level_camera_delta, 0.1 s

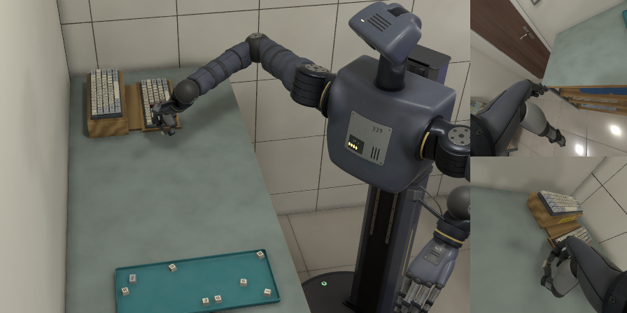R -218 1226 1737, 0 100 -1, -68 0 74, 4, tips 18 33 106, 18 59 108, 7 45 62, -10 42 56, -22 42 51. L 380 1061 922, 0 100 0, 68 0 74, 96, tips 15 12 123, 21 -106 124, 4 -106 125, -13 -107 122, -28 -104 102. Base. Camera 1284, 0 61 80, 100 -1 0

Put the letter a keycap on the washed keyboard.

R490502548501518500496t501506497i501493497m500499501r500500500l500500500 L500500500 B500500500
